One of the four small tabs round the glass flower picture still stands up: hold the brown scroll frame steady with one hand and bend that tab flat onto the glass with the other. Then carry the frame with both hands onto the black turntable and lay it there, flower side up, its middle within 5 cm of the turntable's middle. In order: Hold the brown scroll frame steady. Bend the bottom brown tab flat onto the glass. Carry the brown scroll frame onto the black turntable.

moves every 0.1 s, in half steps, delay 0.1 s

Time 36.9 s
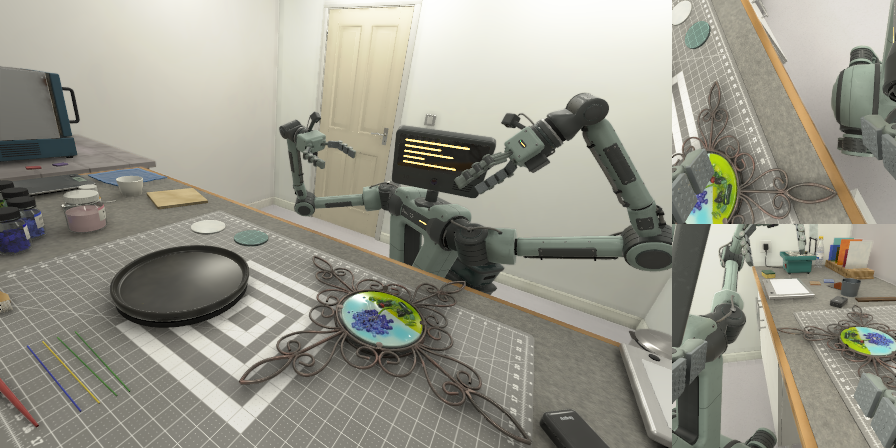C523 R508546480571522433430519432116e479610554 L581542419444576531570523568116e674558396

hold
R500496500 L500494500
R500482500e500482500 L500482500e500482500
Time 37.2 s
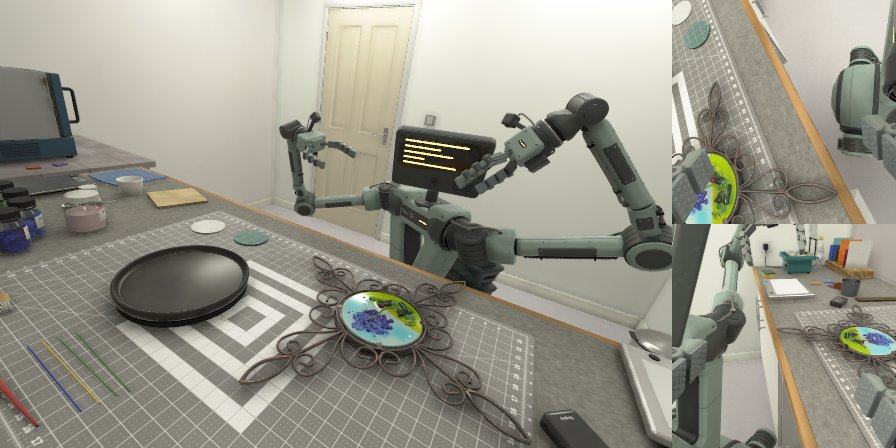C523 R508546480571522433430519432116e479610554 L581542419444576531570523568116e673557396

R500466500e500466500 L500466500e500466500
R502454500e498454500 L500454500e500456500
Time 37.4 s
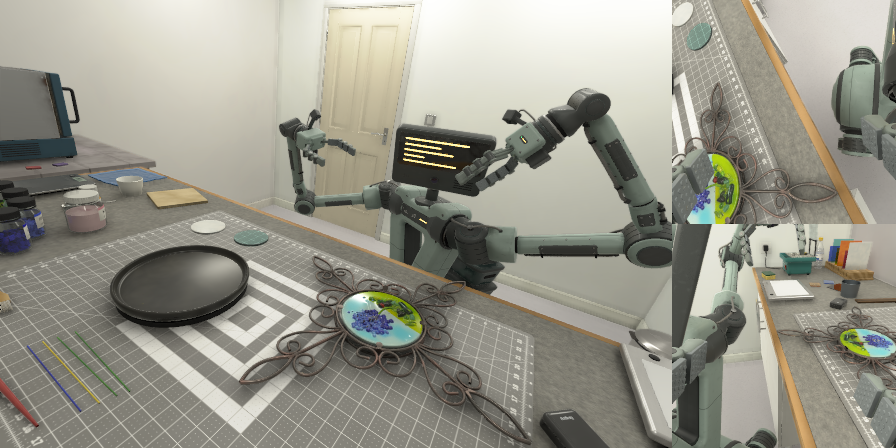C523 R508542480571522433430519432116e479606554 L581538419444576531570524568116e673553396

R500454500e498454498 L500454500e498454502
R500456500e498456498 L500456500e500458502
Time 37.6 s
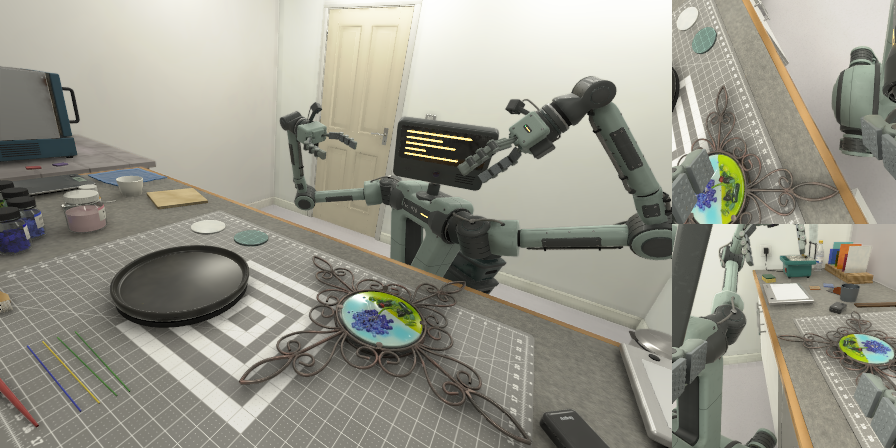C523 R508537480571522433430519432116e479601554 L581533419444576531570523568116e673548396

R500460500e500462500 L500462500e500462500
R500462500e500462500 L500462500e500462498
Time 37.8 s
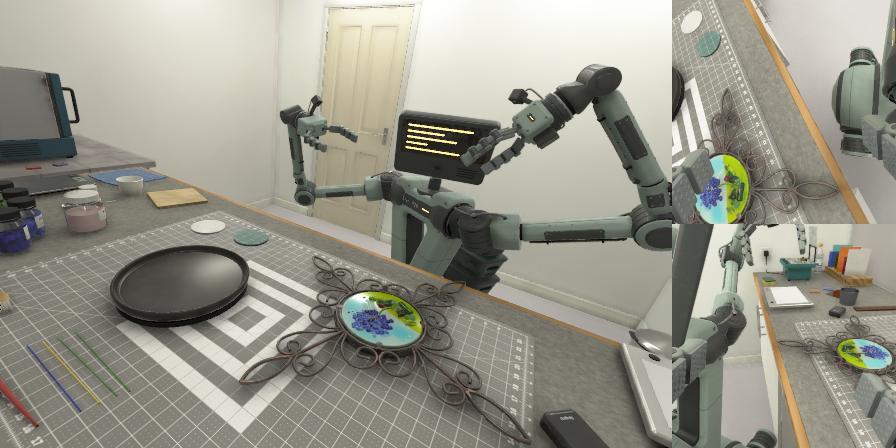C523 R508533480571522433430519432116e479598554 L581529419444576531570523568116e673546396

R500464500e502464502 L500464500e500464498
R500472500e503470505 L500472500e503470496
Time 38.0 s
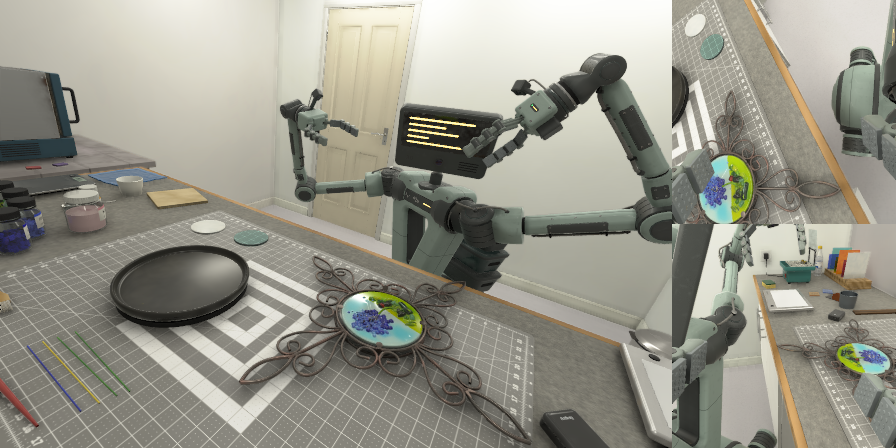C523 R508528480571522433430519432116e479592554 L581524419444576531570523568116e673540396

R500486500 L500486500
hold
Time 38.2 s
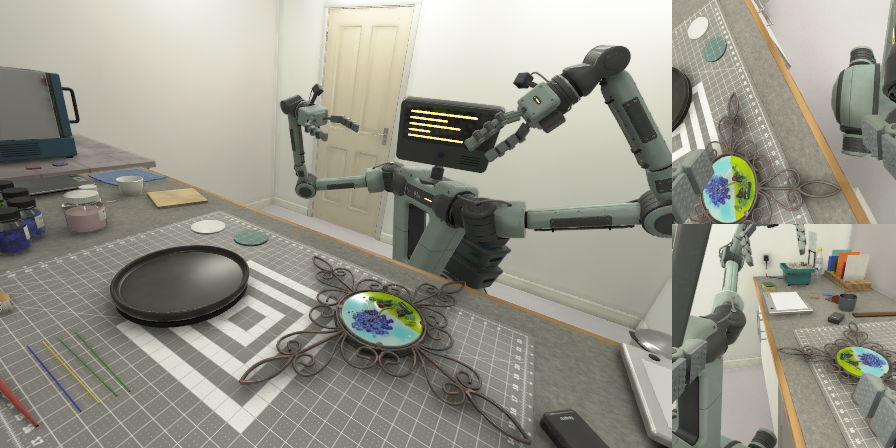C523 R508526480571522433430519432116e479591554 L581522419444576531570523568116e673538396

hold
hold
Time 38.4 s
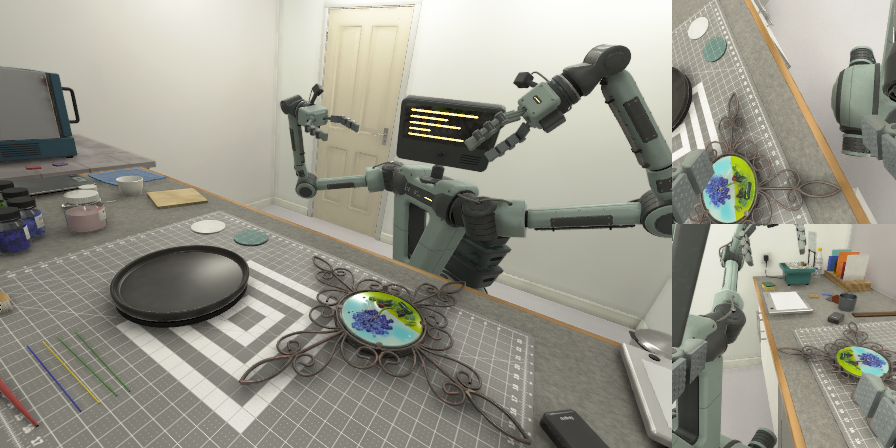C523 R508527480571522433430519432116e479590554 L581522419444576531570523568116e674538396

hold
R500502498500500500460 L503506492498494502500
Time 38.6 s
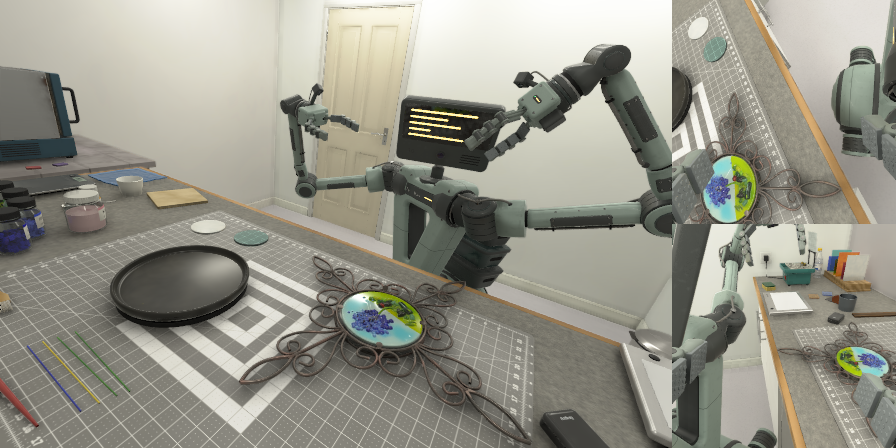C523 R508526480571522433430519432116e479590554 L581522419444576531570523568116e674538396

R501504494500502500460 L507512481497486504500
R504506488502502502460 L515524464493476505500
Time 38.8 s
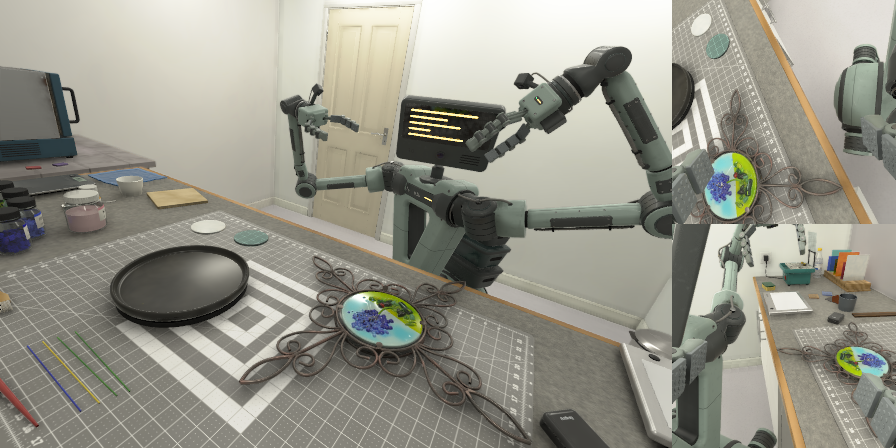C523 R508527480571522433429519432116e479590554 L581523418442576529567525570116e674538396

R506510485502502502500 L521536448491466507500
R509514479501504504460 L523548433488460511500e542568534
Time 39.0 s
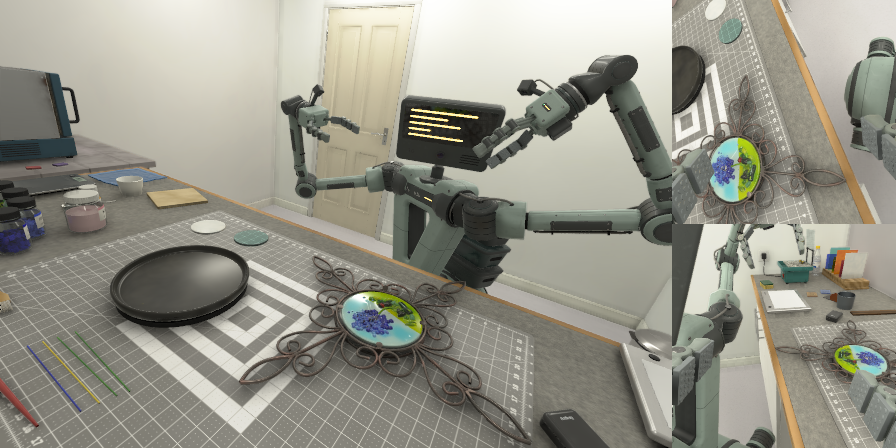C523 R508528479570523433429519432103e479590554 L583526413437575521559528576116e676543397

R510518473503506505460 L521558420488458513500e543578542
R513522467503508505460 L518562414488460513500e540584546
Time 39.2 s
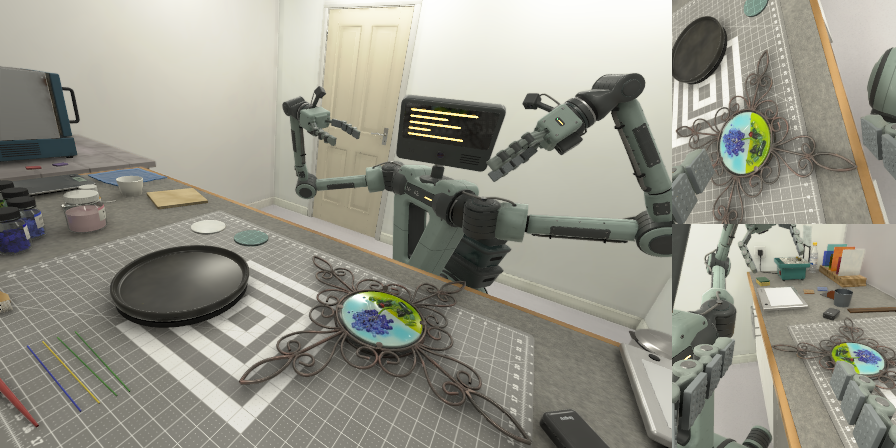C523 R509529476569525431427518434075e479591554 L585532405432573508545534583116e681551400

R513528461503508505460 L515564409488462514500e530582547
R514530458503508506460e501504496 L508564410490464515500e515590524
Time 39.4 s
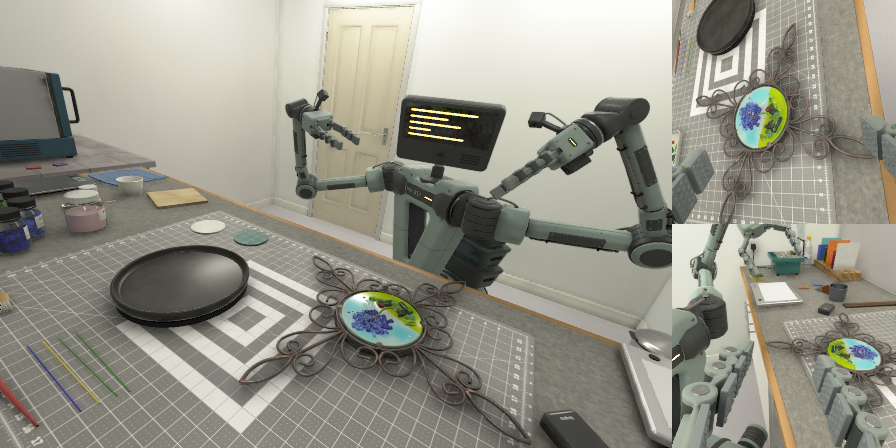C523 R511532472566527430425518436046e479591553 L587539396427569495530539587116e685560405

R514530454505510507461e499504490 L504562410492466517500e497600506
R517532452505510507500 L497560407492466517500e495594507
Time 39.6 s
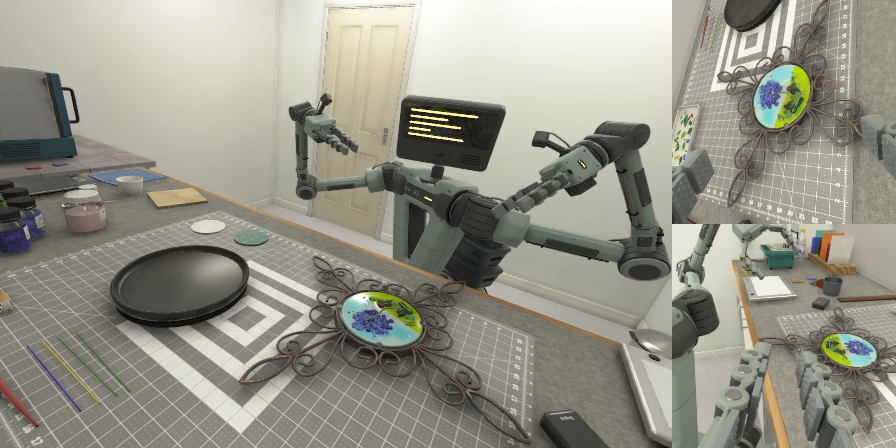C523 R513535467563529428423517439017e479592553 L588546386424563483516543589116e687570408

R516532454503510506500 L491558406493466519500e488584511
R516532456503510506500 L485554407493464521500e483584508
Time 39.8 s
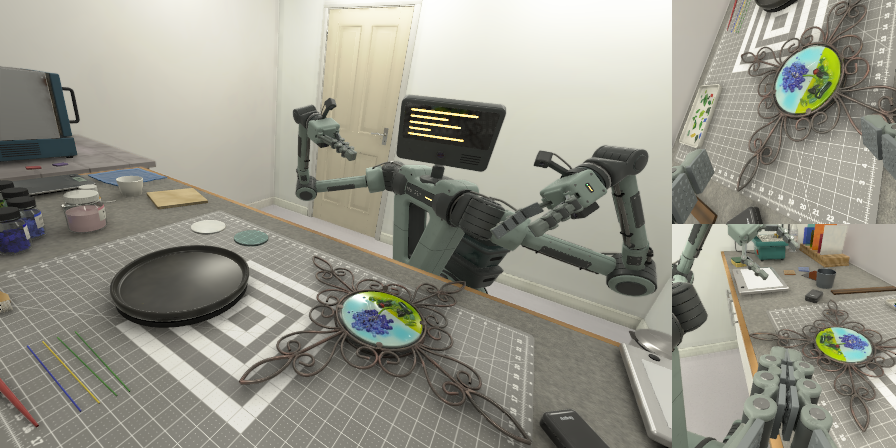C523 R515540461559533426419516443000e479592550 L586554373422555469498546589116e685586409

R516532454505510507500 L481550406495464522500e483572508
R516532454505510507500 L475546406497462524500e492544517
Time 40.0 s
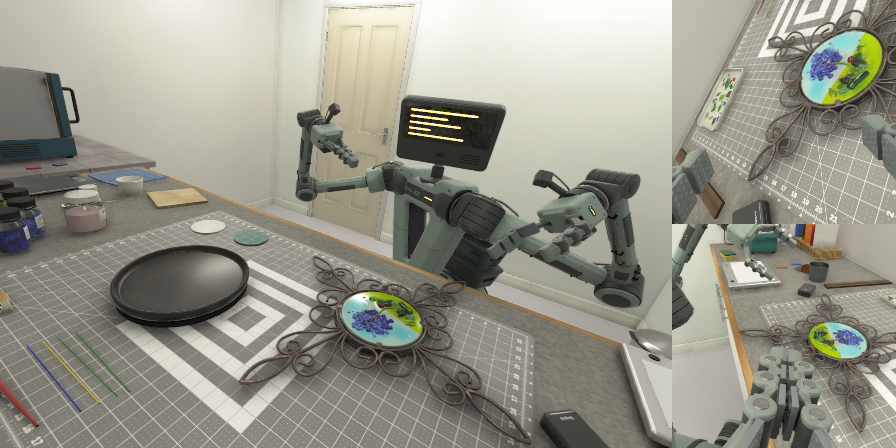C523 R517544455555536425417515447000e479592549 L584560362423548458482547587116e683595410

R516532454505510509500 L468542409498458526500e498520516
R516532456505508509500 L465536418501458524500e500502500
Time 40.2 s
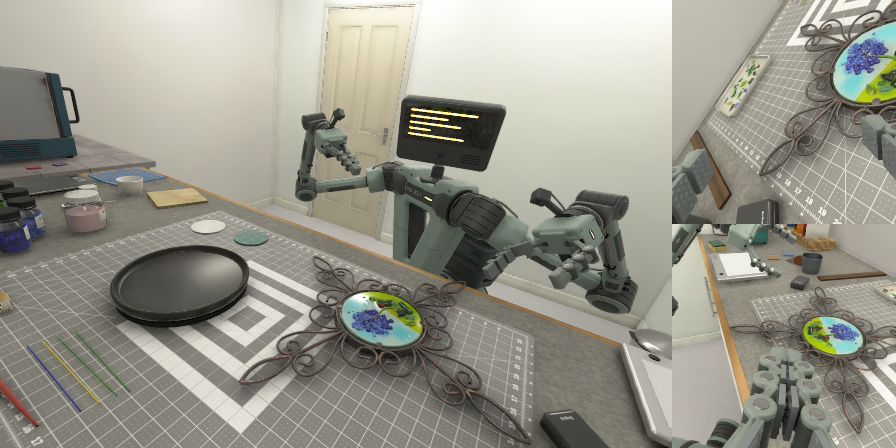C523 R518546451552538424415514449000e479592548 L581564355425542450469545584116e683597411

R516530454503510506500 L466530427503460523500e495492479
R516532454503510506500 L462524436505460523500e489480460
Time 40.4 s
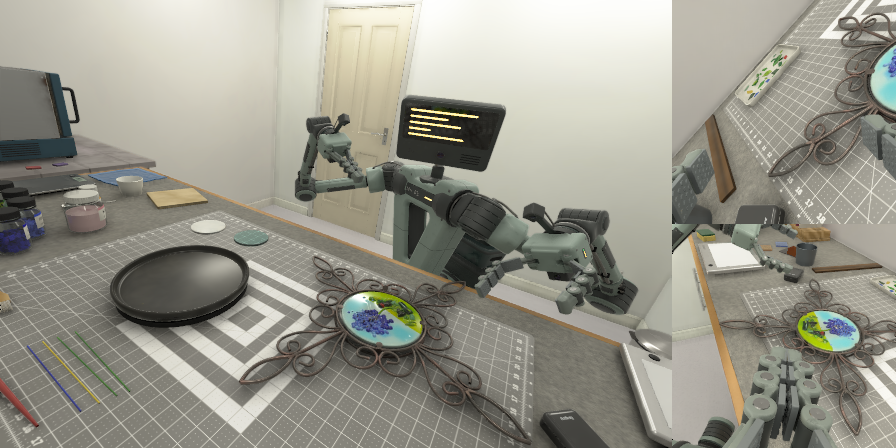C523 R520551445547542422412512453000e478591545 L576568344431535436449539577116e682597409

R516532454503510506500 L461520444507460523500e480474443
R514532456505510507500 L458518450509458521500e463472420
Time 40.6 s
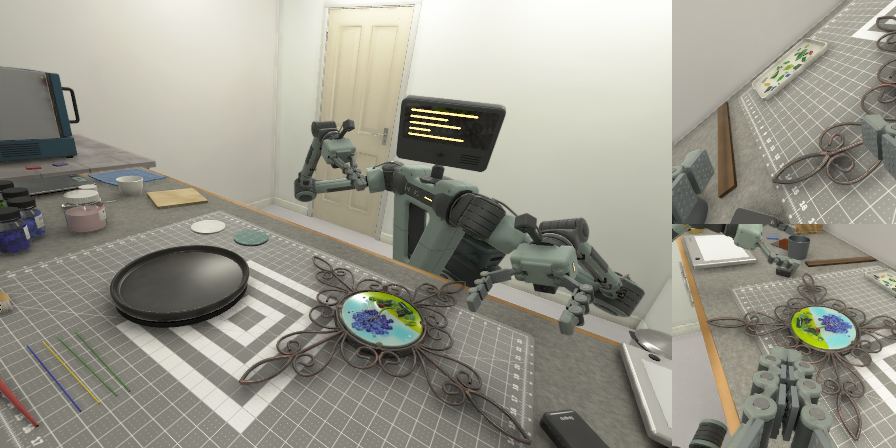C523 R522554440543544421410510457000e478591542 L572571338438531428435532569116e680594403

R516532456505510507500 L458516454511454520500e445468400
R516532454503508506500 L461514462515452520500
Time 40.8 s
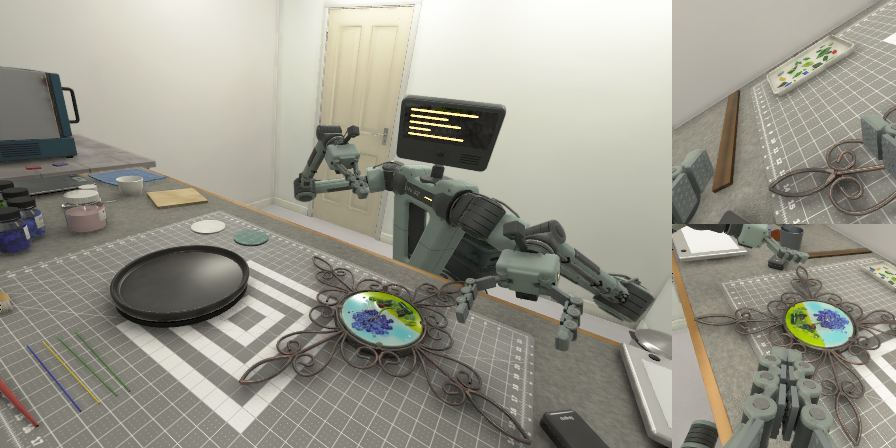C523 R523557436540546421409509459000e478590541 L568572334446530421425526561116e678593398

R514532454503508506500 L464514471518452519500
R514532456503508506500 L467514479520452515500
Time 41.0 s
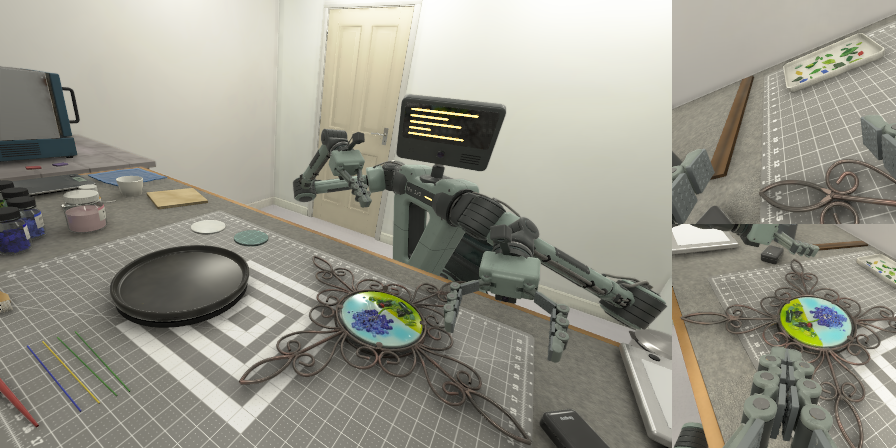C523 R526562429536549420407507463000e478589536 L563574330462533413411514544116e666585381

R516534456503508505500 L471518488522454513500
R516534456503508505500 L476522499527456512500
